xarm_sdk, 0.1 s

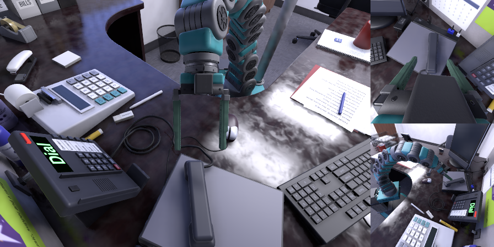R 666 -319 160, 71 0 -70, 0 -100 0, 80. Camera 884 -381 500, -62 8 -78, 5 100 6
arm.set_servo_cartesian([666.2, -319.1, 159.6, -179.8, -45.4, -0.3])
arm.set_gripper_position(849)

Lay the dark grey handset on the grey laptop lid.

finish()
